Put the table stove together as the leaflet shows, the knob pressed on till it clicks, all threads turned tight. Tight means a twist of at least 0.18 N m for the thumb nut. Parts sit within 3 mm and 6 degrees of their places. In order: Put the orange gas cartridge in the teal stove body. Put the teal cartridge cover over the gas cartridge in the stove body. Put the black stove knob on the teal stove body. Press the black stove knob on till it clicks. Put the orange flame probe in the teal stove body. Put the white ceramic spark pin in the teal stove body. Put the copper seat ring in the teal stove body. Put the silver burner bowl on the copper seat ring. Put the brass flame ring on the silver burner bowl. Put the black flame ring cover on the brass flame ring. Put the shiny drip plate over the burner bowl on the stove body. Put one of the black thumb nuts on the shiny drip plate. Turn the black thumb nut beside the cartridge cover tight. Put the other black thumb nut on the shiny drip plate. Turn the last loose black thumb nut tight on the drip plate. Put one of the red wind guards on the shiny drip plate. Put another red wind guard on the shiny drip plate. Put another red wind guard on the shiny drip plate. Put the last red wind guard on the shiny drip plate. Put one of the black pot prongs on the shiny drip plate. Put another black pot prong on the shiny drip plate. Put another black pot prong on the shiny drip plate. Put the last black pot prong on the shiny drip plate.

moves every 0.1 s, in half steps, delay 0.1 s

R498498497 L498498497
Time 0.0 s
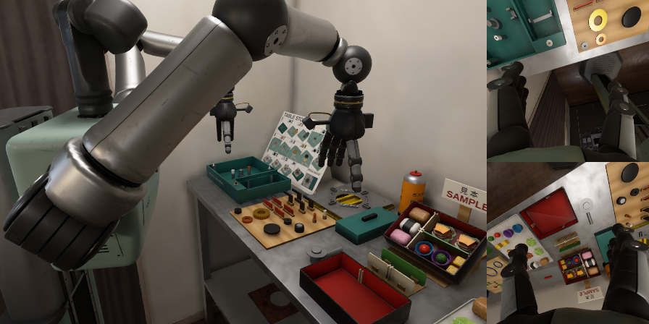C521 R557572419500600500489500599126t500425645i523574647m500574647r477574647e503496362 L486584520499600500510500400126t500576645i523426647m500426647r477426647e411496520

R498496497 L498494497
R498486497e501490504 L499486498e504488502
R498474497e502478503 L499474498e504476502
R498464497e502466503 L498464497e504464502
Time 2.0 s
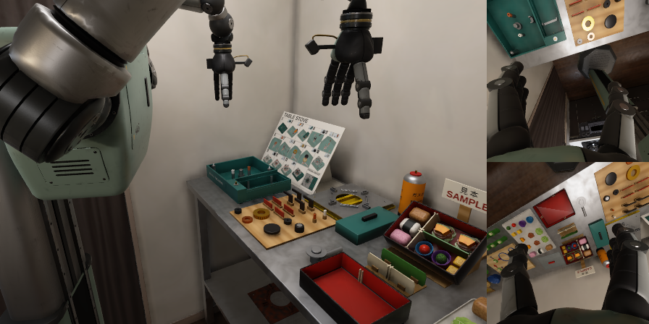C521 R557531419500600500489500599126t500425645i523574647m500574647r477574647e502456362 L486543520499600500510500400126t500576645i523426647m500426647r477426647e411456519

R498472497e507468499 L498472497e508466507
R498484497 L498484497
hold
hold
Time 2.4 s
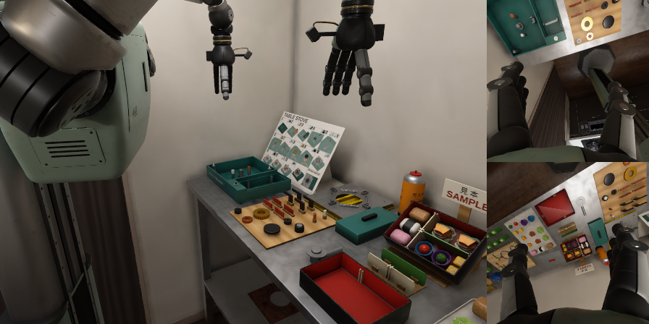C521 R557528419500600500489500599126t500425645i523574647m500574647r477574647e503451362 L486540519499600500509500400126t500576645i523426647m500426647r477426647e411451520

L497496500
R495498496
hold
R498498484
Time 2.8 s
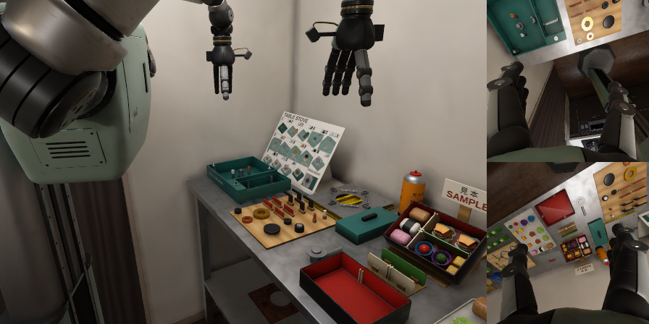C521 R557528420500600500489500599126t500425645i523574647m500574647r477574647e503451362 L486540520499600500510500400126t500576645i523426647m500426647r477426647e411451520

R499498463
R501498436
R501498413
R500498402
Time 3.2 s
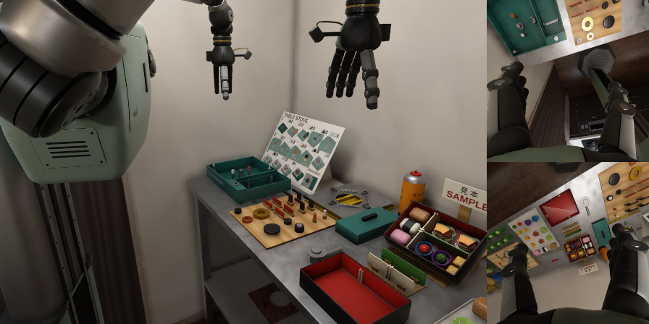C521 R557528410500600500489500599126t500425645i523574647m500574647r477574647e503450355 L486540520499600500510500400126t500576645i523426647m500426647r477426647e411451520

R500498402
R500498414
R499498437e491492456
R499500460e492494476
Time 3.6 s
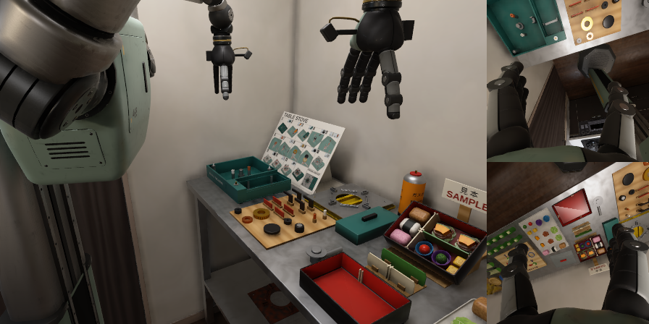C521 R558528390501600500489500599126t500425645i523574647m500574647r477574647e503448335 L486539519499600500510500400126t500576645i523426647m500426647r477426647e411451520

hold
R498498494
hold
hold
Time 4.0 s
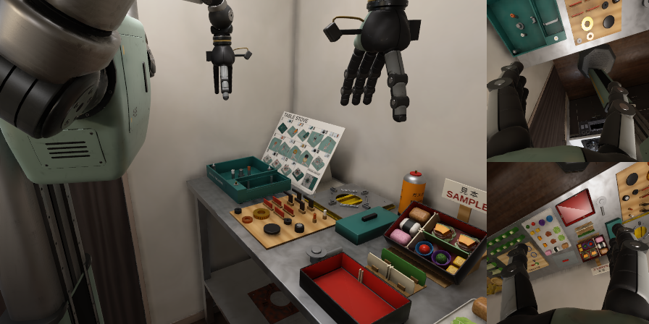C521 R558528388500600500489500599126t500425645i523574647m500574647r477574647e502447334 L486540520499600500510500400126t500576645i523426647m500426647r477426647e411451520

hold
hold
R495498494
hold
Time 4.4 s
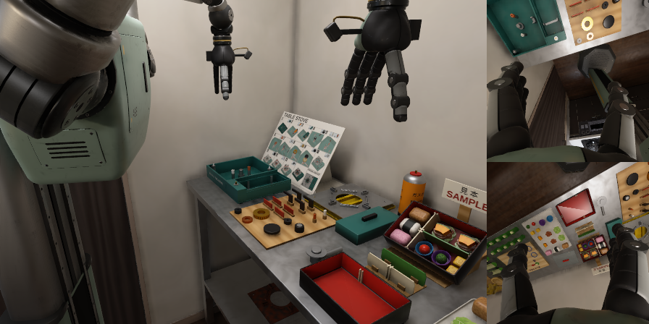C521 R558528387500600500489500599126t500425645i523574647m500574647r477574647e502447334 L486540520499600500510500400126t500576645i523426647m500426647r477426647e411451520

R496496495
hold
hold
hold
B505498502
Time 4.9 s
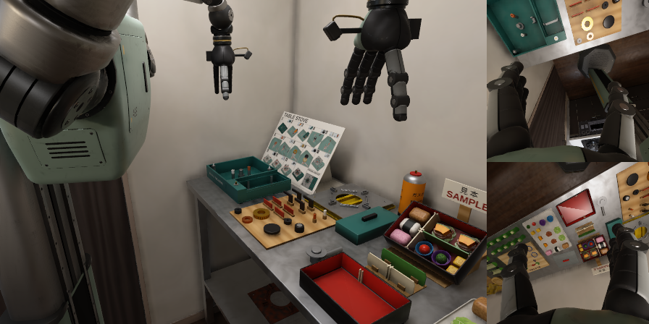C521 R558527387500600500489500599126t500425645i523574647m500574647r477574647e502447334 L486540520499600500510500400126t500576645i523426647m500426647r477426647e411451520

B515492507
B528486512
B538481516
B544479518
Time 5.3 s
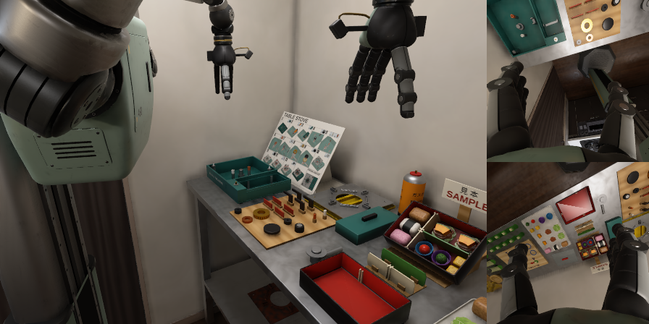C521 R562526388501600499487501599126t500425645i523574647m500574647r477574647e509447333 L488539519500600499512499401126t500576645i523426647m500426647r477426647e416451517

B546478519
B539481516
B529486513
B516493508
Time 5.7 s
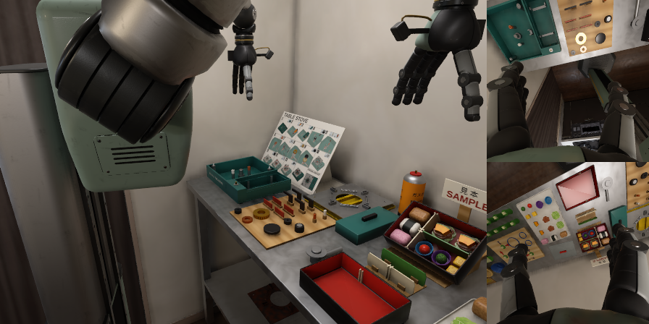C521 R587528388500600500482500598126t500425645i523574647m500574647r477574647e532447331 L505540515499600500517500401126t500576645i523426647m500426647r477426647e429451510

hold
R482494502
hold
hold
